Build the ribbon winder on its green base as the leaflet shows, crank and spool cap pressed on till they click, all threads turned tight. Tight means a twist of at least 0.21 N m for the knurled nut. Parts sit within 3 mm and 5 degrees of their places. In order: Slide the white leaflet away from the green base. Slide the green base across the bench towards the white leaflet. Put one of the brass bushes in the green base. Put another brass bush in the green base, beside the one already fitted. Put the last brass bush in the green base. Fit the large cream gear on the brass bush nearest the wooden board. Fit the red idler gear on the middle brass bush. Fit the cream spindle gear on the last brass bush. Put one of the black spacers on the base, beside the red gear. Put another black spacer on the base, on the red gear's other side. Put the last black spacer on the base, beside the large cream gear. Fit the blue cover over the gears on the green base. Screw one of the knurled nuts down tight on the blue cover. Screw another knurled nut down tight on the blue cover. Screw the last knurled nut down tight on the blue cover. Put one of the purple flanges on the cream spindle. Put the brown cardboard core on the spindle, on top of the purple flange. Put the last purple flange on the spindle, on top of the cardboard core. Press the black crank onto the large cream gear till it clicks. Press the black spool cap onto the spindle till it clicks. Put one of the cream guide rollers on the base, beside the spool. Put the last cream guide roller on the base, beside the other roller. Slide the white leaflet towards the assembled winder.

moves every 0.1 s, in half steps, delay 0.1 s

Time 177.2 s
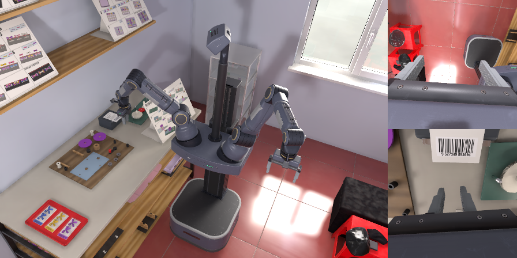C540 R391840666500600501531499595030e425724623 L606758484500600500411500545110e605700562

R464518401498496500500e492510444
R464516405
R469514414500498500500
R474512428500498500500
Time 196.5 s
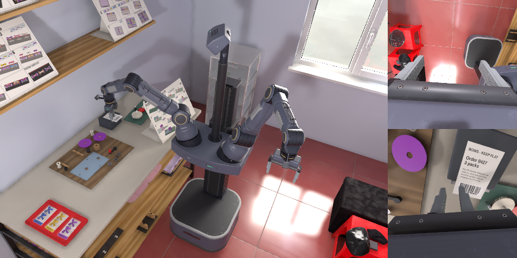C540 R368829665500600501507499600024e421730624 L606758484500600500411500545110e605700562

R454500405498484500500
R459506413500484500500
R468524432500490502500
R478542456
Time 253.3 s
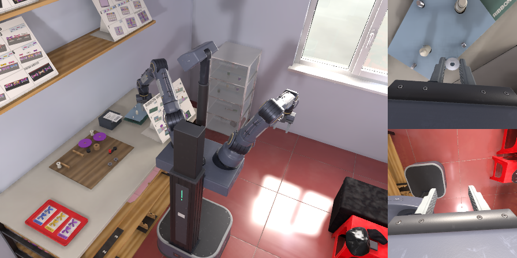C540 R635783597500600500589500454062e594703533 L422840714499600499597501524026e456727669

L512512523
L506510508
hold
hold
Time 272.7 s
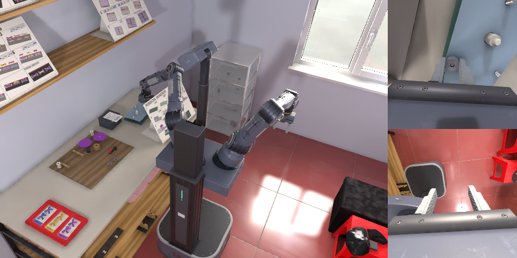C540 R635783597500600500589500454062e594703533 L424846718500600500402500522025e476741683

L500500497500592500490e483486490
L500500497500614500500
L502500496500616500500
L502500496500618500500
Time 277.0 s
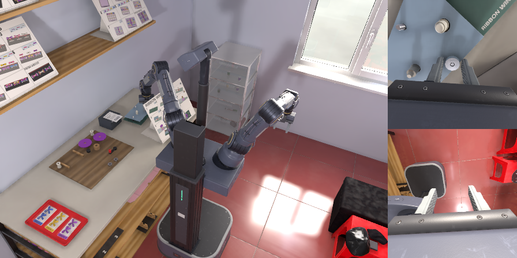C540 R635783597500600500589500454062e594703533 L424846718500600500588500547035e457732674

L500500497500384500500
L500498500500382500500
L499498498500384500500
L500498497500384500500
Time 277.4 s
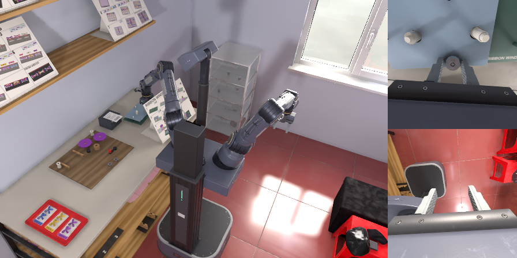C540 R635783597500600500589500454062e594703533 L424846718500600500532501595035e464734678

L500498497500384500500
L500500497501382502500
L499500498501382502500
L500498497502382499500
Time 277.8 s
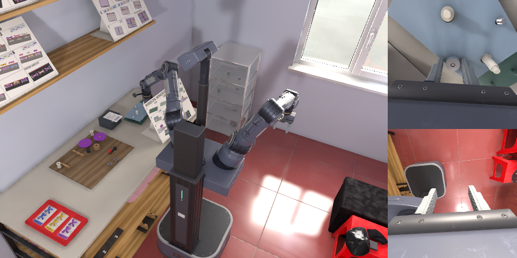C540 R635783597500600500589500454062e594703533 L424847718499600499449500586035e471737681

L499498498502384499500
L500498497500384500500
L502498499500412500484e529520513
L500498500501456502500
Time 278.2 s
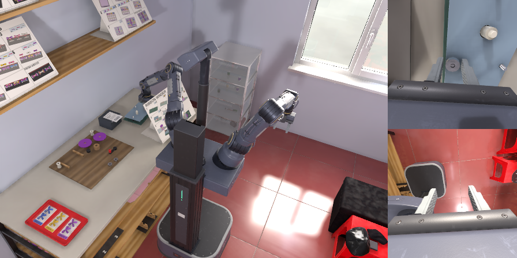C540 R635783597500600500589500454062e594703533 L424846718500600500402500521035e476741684

hold
L500498497500500500500
hold
hold
L500498497500526500500
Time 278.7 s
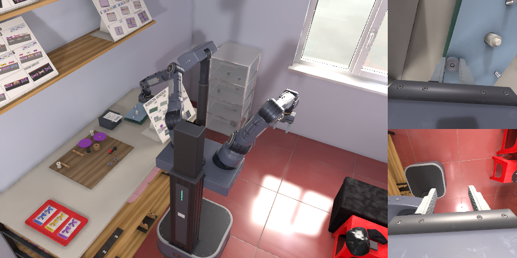C540 R635783597500600500589500454062e594703533 L424846718499600500402499520025e477741684

L500500497499572498490
L500500497499606498500
L502500496499614498500
L502500496499616498500
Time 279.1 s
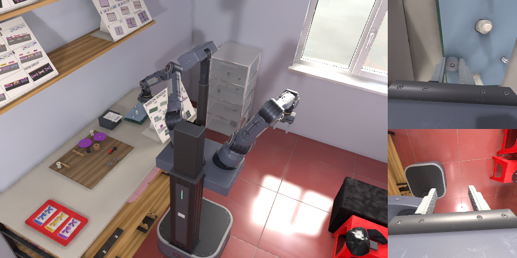C540 R635783597500600500589500454062e594703533 L424846718499600500435499576025e472738682

L502500496499616498500
L502500496499616498500
L502500496499616498500
L502500496499618498500
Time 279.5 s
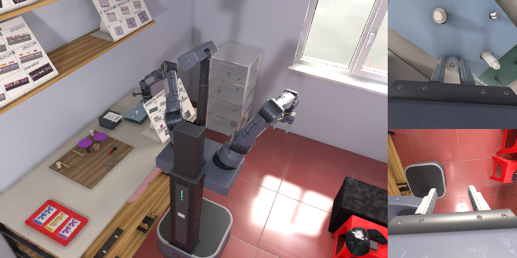C540 R635783597500600500589500454062e594703533 L424847719499600500504500600025e465734678

L502500496497616500500
L502500496498614501500
L502498496498616501500
L502498496497618500500e473496487
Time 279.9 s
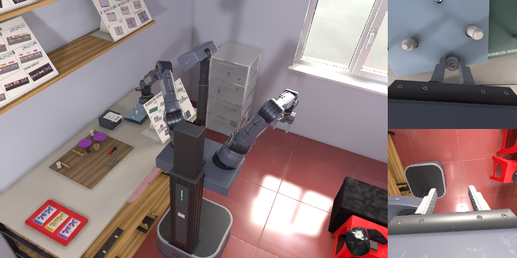C540 R635783597500600500589500454062e594703534 L424847719499600500584500554025e458732674

L501498494497618500500
L501498494498618501500
L501498494500616500500
L501498494500616500500
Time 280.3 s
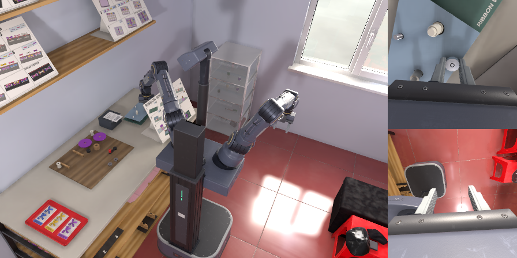C540 R635783597500600500589500454062e594703533 L424847719499600500599501483025e452732671

L501498494498618501500
L501498494498618501500
L501498494498616501500
L499498496498616501500
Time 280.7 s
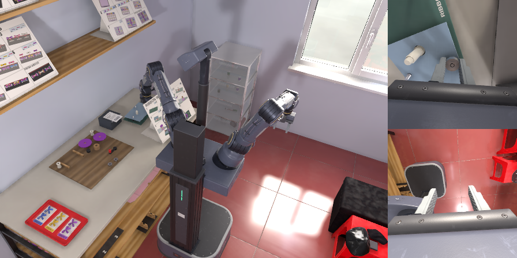C540 R635783597500600500589500454062e594703533 L424847719499600500551500414025e445732668

L499498496498614501500
L499498496500590500500
L500498497499546498500
hold
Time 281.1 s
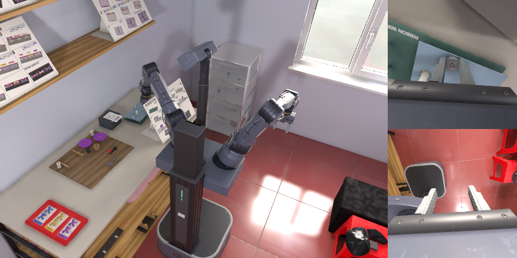C540 R635783597500600500589500454062e594703533 L424847719499600500482500402025e441732665

hold
L500498497500500500510
hold
hold
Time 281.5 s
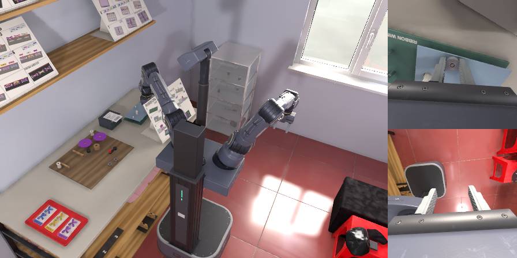C540 R635783597500600500589500454062e594703533 L424847718500600500480500402034e441733665

hold
L500498497500492500500
L500498497500452500500
L500498497500408500500
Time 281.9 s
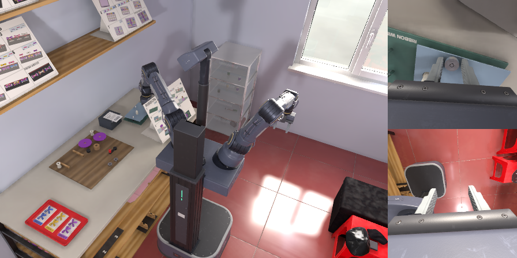C540 R635783597500600500589500454062e594703533 L424847718500600500494500400035e442732666

L499498498500388500500e533496518
L500498500500384500500
L502498499500386500500
L500498497500384500500
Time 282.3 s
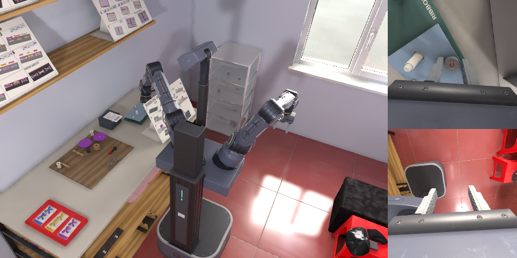C540 R635783597500600500589500454062e594703533 L424847718500600500569500428035e448732669

L500498497501382502500
L499498498501384502500
L500500497500384500500
L499500498502382499500
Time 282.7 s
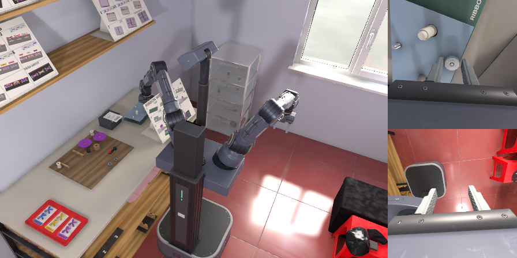C540 R635783597500600500589500454062e594703533 L424847718499600500600501506035e454732673

L500498500502382499500
L500498497500384500500
L500498497500386500500
L500498497500384500500
